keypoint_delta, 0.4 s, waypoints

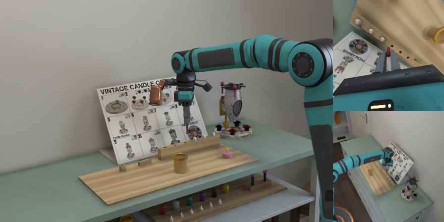R 58 487 1612, 0 100 0, -15 0 -99, 12. Camera 1424, -1 27 96, 100 4 0

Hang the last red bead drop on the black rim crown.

R593397607499500489502499512
